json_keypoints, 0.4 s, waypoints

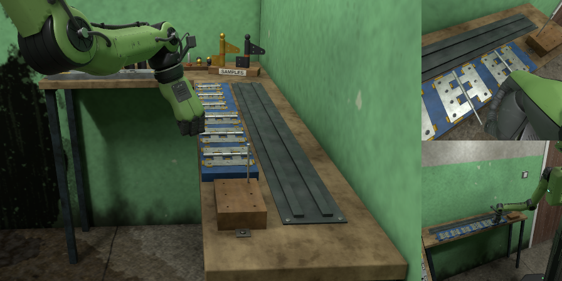R 488 -343 49, 48 21 -86, -48 -76 -45, 0, tips 18 37 106, 19 53 109, 7 44 74, -10 40 66. Base. Camera -405 -727 406, 87 32 -37, 35 -94 0
{"arm": {"points": [431.3, -367.5, 151.2, 493.1, -335.2, 53.0, 483.6, -350.3, 44.1], "thumb": [17.5, 37.2, 106.4], "index": [18.9, 52.9, 108.5], "middle": [6.7, 43.6, 73.8], "ring": [-9.9, 39.9, 66.3]}, "base": [0.0, 0.0, 0.000]}

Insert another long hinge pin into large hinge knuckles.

{"arm": {"points": [454.4, -381.4, 165.4, 482.0, -335.0, 57.7, 483.2, -354.1, 51.7], "thumb": [17.5, 42.6, 106.6], "index": [18.9, 50.8, 107.4], "middle": [6.7, 43.7, 74.0], "ring": [-9.9, 40.0, 66.0]}}
